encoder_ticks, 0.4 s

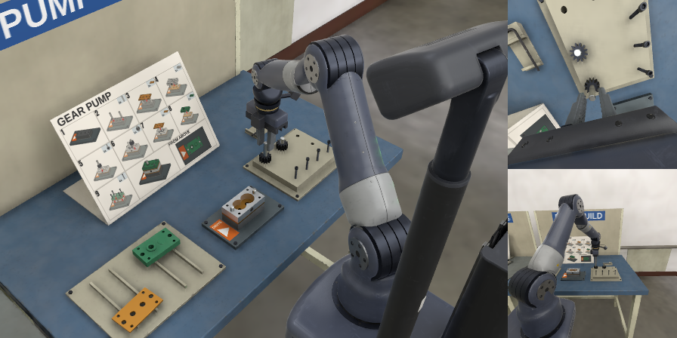R joints 23 48 71 0 61 -112, 549 -207 91, 0 0 -100, -100 2 0, 26. Torso joints 535. Base. Camera -222 700 1081, 49 -55 -67, -74 -68 2
2310,2597,2854,2051,2743,774,26,535,0,0,2048

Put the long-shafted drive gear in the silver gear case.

2309,2608,2859,2051,2727,775,26,535,0,0,2048
